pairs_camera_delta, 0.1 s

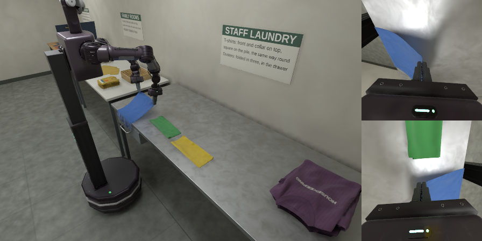R -217 -144 1698, -11 89 44, -80 18 -57, 2. L -384 -278 1885, 17 98 6, 80 -17 57, 2. Base. Camera 1693, -4 -84 -54

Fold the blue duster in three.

R: position x=+14 y=+4 z=+14 rotation rx=+0.9 ry=+0.5 rz=-1.0 grip=+2 | L: position x=+13 y=+4 z=+12 rotation rx=+0.6 ry=+0.6 rz=-1.4 grip=+2 | base forward=+0 left=+0 turn_left=+0.0
